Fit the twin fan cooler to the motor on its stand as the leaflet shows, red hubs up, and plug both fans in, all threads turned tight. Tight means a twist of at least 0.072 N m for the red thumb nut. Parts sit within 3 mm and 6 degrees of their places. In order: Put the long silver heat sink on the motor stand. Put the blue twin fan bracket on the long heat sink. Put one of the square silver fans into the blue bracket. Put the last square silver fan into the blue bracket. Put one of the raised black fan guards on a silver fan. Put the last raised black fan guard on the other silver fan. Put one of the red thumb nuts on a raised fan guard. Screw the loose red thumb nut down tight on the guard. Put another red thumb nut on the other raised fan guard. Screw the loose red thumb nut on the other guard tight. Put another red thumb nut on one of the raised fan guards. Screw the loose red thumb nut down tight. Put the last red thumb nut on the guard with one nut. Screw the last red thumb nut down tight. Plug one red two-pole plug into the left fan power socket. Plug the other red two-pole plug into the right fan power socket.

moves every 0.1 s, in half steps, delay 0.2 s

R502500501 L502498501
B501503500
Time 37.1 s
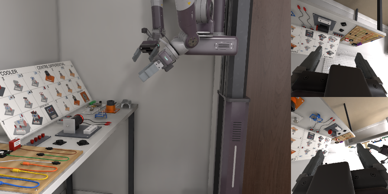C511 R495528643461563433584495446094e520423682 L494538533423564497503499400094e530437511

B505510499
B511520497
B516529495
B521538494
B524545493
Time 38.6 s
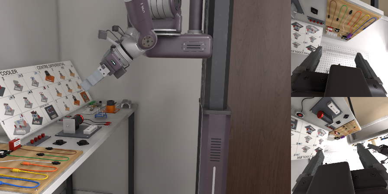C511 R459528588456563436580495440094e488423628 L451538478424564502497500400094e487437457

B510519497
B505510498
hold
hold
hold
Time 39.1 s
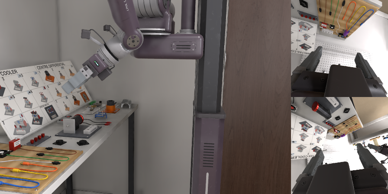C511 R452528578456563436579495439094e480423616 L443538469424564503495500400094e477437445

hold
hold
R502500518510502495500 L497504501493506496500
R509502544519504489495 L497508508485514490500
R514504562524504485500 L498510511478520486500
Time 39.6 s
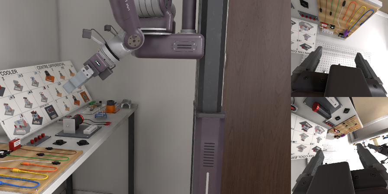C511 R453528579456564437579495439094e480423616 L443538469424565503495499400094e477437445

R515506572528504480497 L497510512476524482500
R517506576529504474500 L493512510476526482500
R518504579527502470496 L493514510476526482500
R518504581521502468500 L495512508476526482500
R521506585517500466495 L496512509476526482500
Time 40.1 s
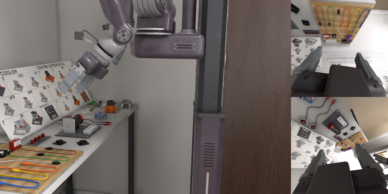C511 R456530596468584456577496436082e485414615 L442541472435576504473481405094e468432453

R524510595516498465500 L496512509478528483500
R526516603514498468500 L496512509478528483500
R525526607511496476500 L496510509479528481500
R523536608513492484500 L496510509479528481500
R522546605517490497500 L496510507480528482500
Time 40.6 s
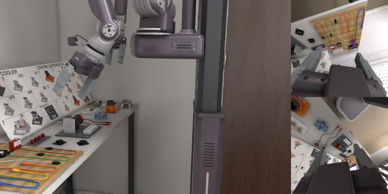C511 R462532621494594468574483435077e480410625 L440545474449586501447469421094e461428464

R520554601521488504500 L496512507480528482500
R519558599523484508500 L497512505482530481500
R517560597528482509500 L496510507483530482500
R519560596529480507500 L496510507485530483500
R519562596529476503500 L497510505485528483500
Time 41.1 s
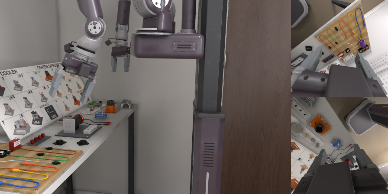C511 R466546648496598482581493442077e480422641 L438548476464593497423468445094e455426475

R518562593526474500500 L498506503488522485500
R516566592523472498500 L498504503492516490500
R518572586515468495500 L502502501496508495500
R517578576509466494500
R517580569502466494500 L501500498
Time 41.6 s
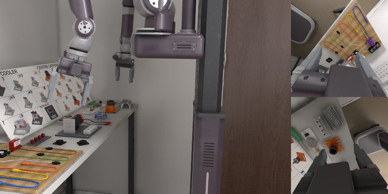C511 R470564674496600502593505463077e482437653 L437550478475597493410474466094e452425481

R515578560497468493500
R514566545496472495500
R511548531498480496500
R506522516500488500500
R502504504502496501500
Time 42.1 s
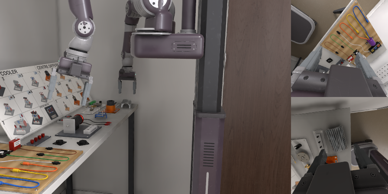C511 R473584690500600500600500490077e485460663 L437550478475597493410474466094e451426482

hold
hold
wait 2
L504498498
R504496498
L502498497
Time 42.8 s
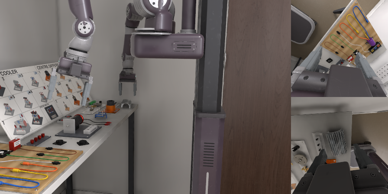C511 R473585691500600500600500493077e485464664 L437550478475597493410474466094e451426482

L502498497
hold
hold
R493518500500496500500
R486538500500494500494
R488544500500494500500
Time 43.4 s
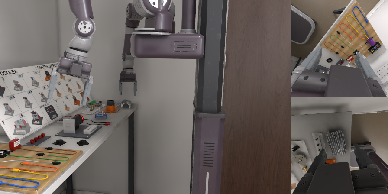C511 R474585691500600500600500493077e485464664 L437550478475597493410474466094e452425482

R496544499500496500492
R501540498
R503532499
R503516499
R501504498
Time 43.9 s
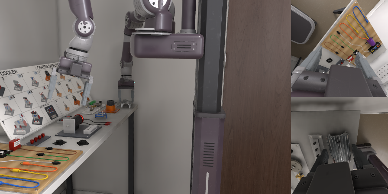C511 R471597691500600499600500497067e484476664 L437550478475597493410474466094e452425482

hold
R501498498500500500485
hold
hold
hold
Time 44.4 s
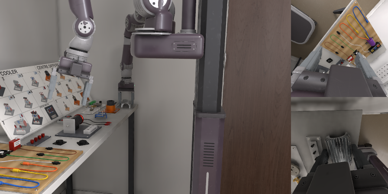C511 R471599691500600500600500497065e484479664 L437550478475597493410474466094e452425482

hold
R502496497502500501495
hold
hold
hold
hold
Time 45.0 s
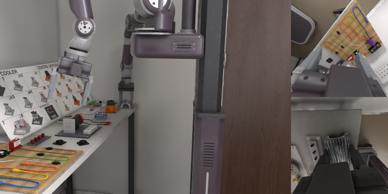C511 R471599691500600500600500497056e484479664 L437550478475597493410474466094e452425482

hold
R500496500
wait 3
R503468499
R502440497
R500426493502498501500
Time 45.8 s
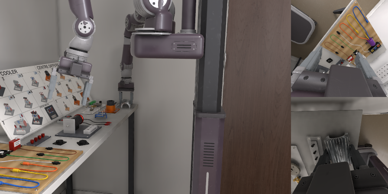C511 R471599691500600500600500497056e484479664 L437550478475597493410474466094e452425482

R497426486508492503500 L502500497500502500500
R489428476514482504500
R484436463516474505500 L501500498500500500500
R481444459519470508500
R481450459522470507500
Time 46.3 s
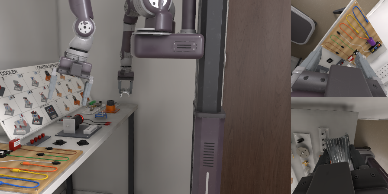C511 R469580688496600508600503507056e483459662 L437550478475597493409474467094e452425482

R479458455520470506500
R478466450518468505500
R476474446515466503500
R475482440512464500500
R474488438506464499500
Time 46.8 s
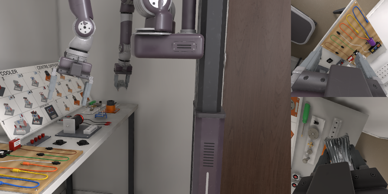C511 R464569676486596524593505536056e479445654 L437550478475597493409474466094e452425482

R475490436502464497500
R475494436502462494500
R478498435502462494500
R478498435502462494500
R477498440501464496500
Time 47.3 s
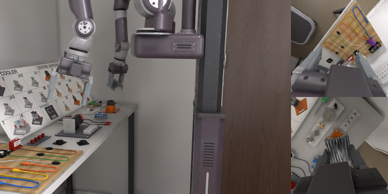C511 R457567659481596523575499566056e471442646 L437550478475597493409474466094e452425482

R477498440502462497500
R477498440502462497500
R478498438502462497500
R479498441502462497500
R478498442504462498500
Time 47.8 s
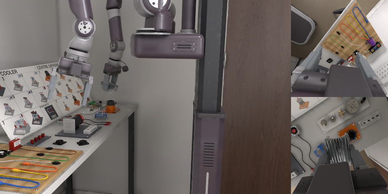C511 R451566643478596518547495588056e462441636 L437550478475597493409474466094e452425482

R480500444504464498500
R480500444504464498500
R480498444504462498500 L503498499
R480498444504462498500
R480498444503462499500
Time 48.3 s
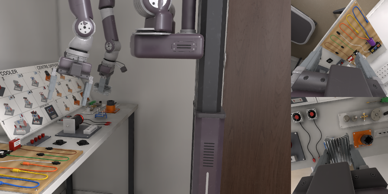C511 R445567628476596513514490599056e455442624 L437550478475597493409474466094e452425482

R480498444503462499500
R481498445504462498500
R480498444504462498500
R480498444503464499500
R481498442503462499500
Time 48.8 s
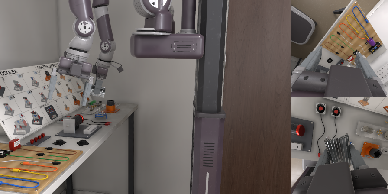C511 R439567613474596508478486597056e450442611 L437550478475597493409474466094e452425482

R482498443504462501500
R481498445504462501500
R480498444504464501500
R479500441504464498500
R481500442502462497500
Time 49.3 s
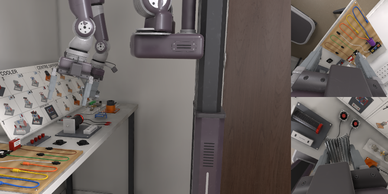C511 R433567598473596502446482582056e447441598 L437550478475597493409474466094e452425482

R482502443503462495500
R484504444505464492500
R483508446505466489500
R483512446504466486500
R486518448504466483500
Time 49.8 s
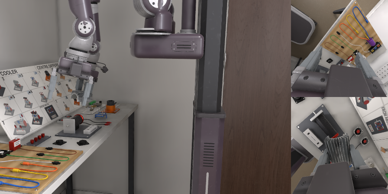C511 R428568582478598498420483558056e446442585 L437550477475597493409474466094e452425482

R489522452505468482500
R488528456507470483500
R488532456504470486500
R494528462502476489500
R496520473500482493500
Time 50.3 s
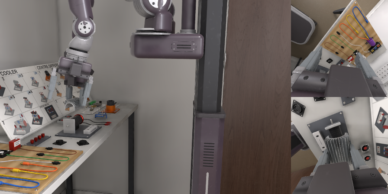C511 R424575569495600499405496530056e444448575 L437550477475597493409474466094e452425482

R497510486501490496500
hold
hold
hold
L502498501
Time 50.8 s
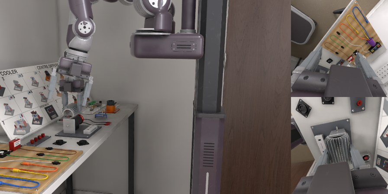C511 R423579563501600500402501519056e443454570 L437550477475597493409475466094e452425482

hold
R502500504
hold
R503498502
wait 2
R503502514
R505506522500498500500
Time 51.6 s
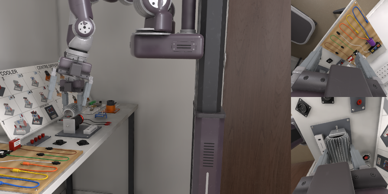C511 R423579564500600500402500520056e443455570 L437550477475597493409475466094e452425482

R505506518
R502502508500500500500
R501504503
R502508501
R502506501
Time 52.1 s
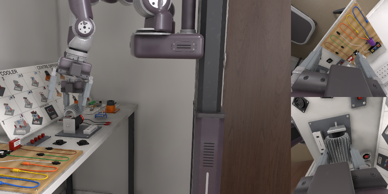C511 R423580567501600500402501519056e442456572 L437550477475597493409475466094e452425482

hold
hold
hold
R503500499500500500490
R503506499
R502508501
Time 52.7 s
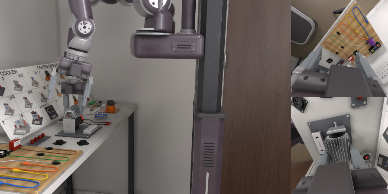C511 R423582567501600500402501519056e442457572 L437550477475597493409475466094e452425482

R500508500
R499508497
R501508496
R502508497
R502508497
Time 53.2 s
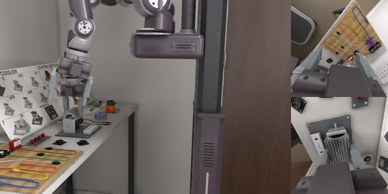C511 R423584566501600500402501519055e442459572 L437550477475597493409475466094e452425482

R501510498
R501510498
R501510498
R501510498
R501510498
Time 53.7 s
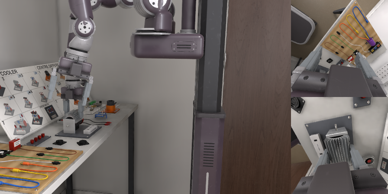C511 R423587566501600500402501519055e441462571 L437550478475597493409474466094e452425482

R500508500
R502508501
R502506501
hold
R503500499
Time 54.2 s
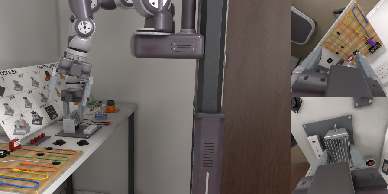C511 R423590566501600500402501519055e441465571 L437550477475597493409475466094e452425482

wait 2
R503502499
R503508499
R503512499
R502516501
R502520501
R503520499
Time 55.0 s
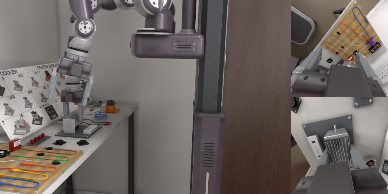C511 R423590566501600500402501519055e441466571 L437550477475597493409474466094e452425482

R503520499
R503522499
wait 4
R503512499
R503502499
hold
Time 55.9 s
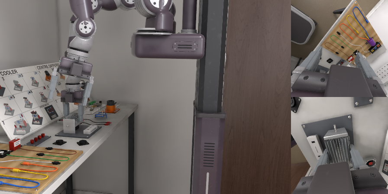C511 R423591566501600500402501519055e441466572 L437550477475597493409474466094e452426482

R503500499500500500519
hold
hold
hold
R502496501
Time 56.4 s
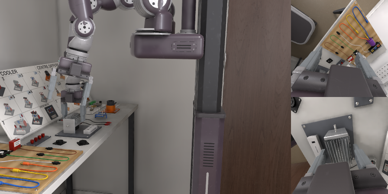C511 R423591566501600500402501519074e441466571 L437550477475597493409474466094e452425482

R502474501499500502500
R503450507499500504500
R510444528498496511500
R518452553498494518503
R523464575498492525500
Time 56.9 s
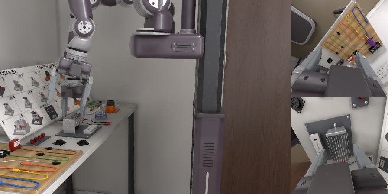C511 R423584567498600500402498519074e442461572 L437550477476597493409475466094e452425482

R525476586500492529500
R529484595506494528500
R531490599507496522500
R534498598509498508500
R538506599510498495500
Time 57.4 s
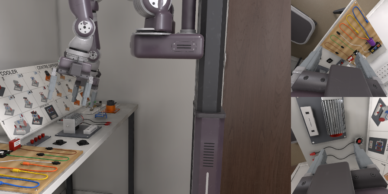C511 R429576588476597499404476512077e443451587 L437550477475597493409475466094e452425482

R542514600509498482500
R545524596504500472500
R541536587501498469500
R537544575499496473500
R528540559497496479500
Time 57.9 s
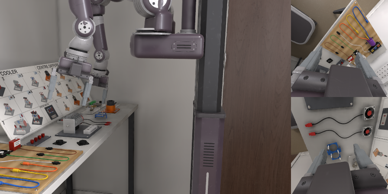C511 R439580614487599503401487509077e446452610 L437550477475597493409475466094e452425482

R520530539497498486500
R510516518
hold
R503498499500500500500
hold
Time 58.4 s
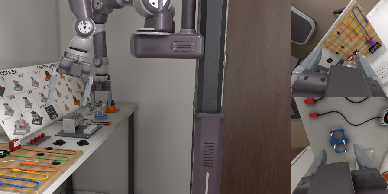C511 R444588625500600500400500507077e448460623 L437550478475597493409474466094e452425482

hold
R499518494500500500497
R500538488500500500495
R501546491
R502546497
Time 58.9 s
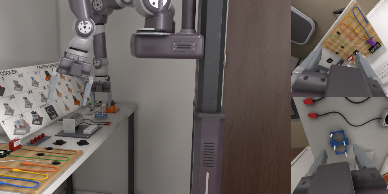C511 R444590624501600500400501506072e447462623 L437550478475597493409474466094e452425482

R503542499
R502534501
R500520500
R501506498502500501497
hold
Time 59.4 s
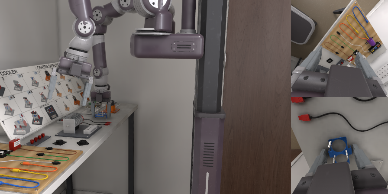C511 R444602623501600500400501507072e446474622 L437550478475597493409474466094e452425482

R503498499500500500486
hold
hold
hold
R502498501500500500494
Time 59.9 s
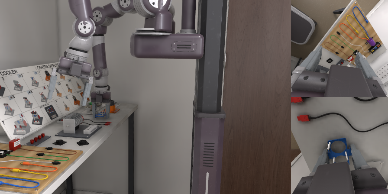C511 R444602623501600500400501507060e446475622 L437550478475597493409474466094e452425482

hold
hold
R501498498
hold
hold
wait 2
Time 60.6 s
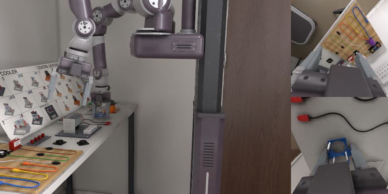C511 R444602623501600500400501507059e446475622 L437550478475597493409474466094e452425482

R501498498
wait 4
Re492500505
Re484500506 Le500500500
hold
Re490500505 Le497500498
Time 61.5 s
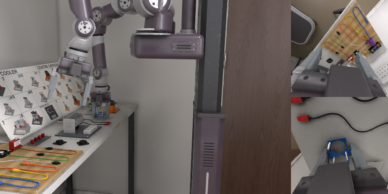C511 R444602623501600500400501507059e446474622 L437550478475597493409474466094e452425482

R501496498
R500474493501502503500
R494444487502504508500
R486422467505506515500
R477414444505508522500
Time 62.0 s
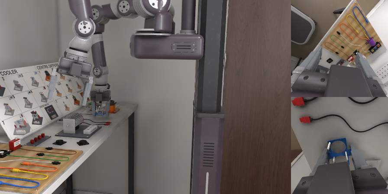C511 R443598622499600501400499508059e443472623 L437550478476597493409475466094e451425482

R469418427501508527500
R463428414499508528500
R461454403494504520500
R459478394490500508500
R463496392490498493500
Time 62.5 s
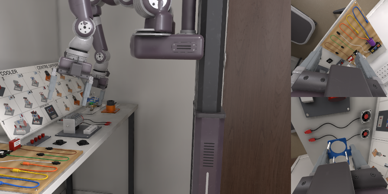C511 R436578605478597505404478514059e441454606 L437550477475597493409475466094e451425482

R468504393493500481500
R475506417496500481500
R486504448497500486500
R491502466497502491500
R492502468498502492500
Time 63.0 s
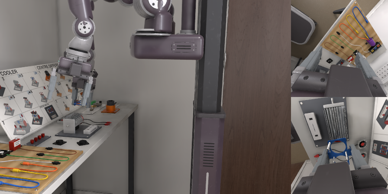C511 R427578580488599500402488515059e440451582 L437550477475597493409475466094e451425482

R492502464498502492500
R491502463498502492500
R488504463501502491500
R487504461504502491500
R492502468504502493500
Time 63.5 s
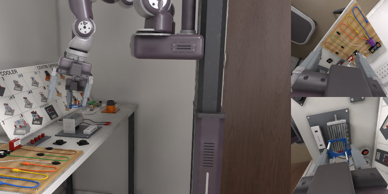C511 R425579571496600499402496517059e441452575 L437550477475597493409475466094e451425482

R498500484
hold
hold
hold
hold
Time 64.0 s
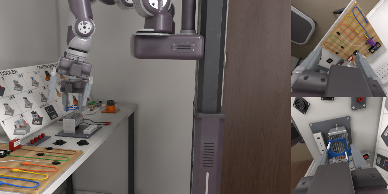C511 R423580565500600501402500518059e441455570 L437550477475597493409475466094e451425482

R501502503498502499500
R498506503
R501508503
R503508502500500500490
R503514502
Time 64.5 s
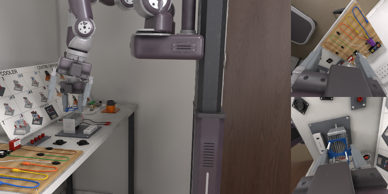C511 R423581566501600501402501519059e441456571 L437550477475597493409475466094e451425482

R502518501
R502518501
R502516501
R502514501
R502510501
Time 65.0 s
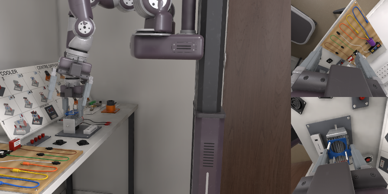C511 R423585566501600501402501519059e440460570 L437550477475597493409475466094e452425482

hold
hold
hold
R503500499
R503504499
R501510498
